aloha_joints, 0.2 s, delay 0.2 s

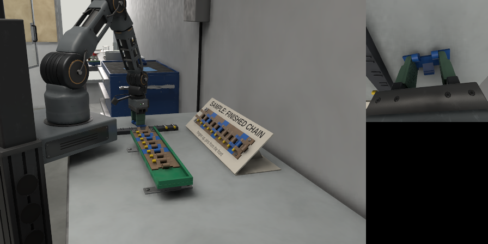R joints -10 40 117 0 23 31, 448 70 20, 0 0 -100, 37 93 0, 42. Torso joints 584. Base. Camera -567 -982 459, 75 59 -29, 62 -78 2
[-0.178, 0.702, 2.040, 0.004, 0.398, 0.549, 0.45, 0.584, 0.000, 0.000, 0.000]

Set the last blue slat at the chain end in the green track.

[-0.163, 0.631, 2.076, 0.005, 0.432, 0.560, 0.34, 0.584, 0.000, 0.000, 0.000]
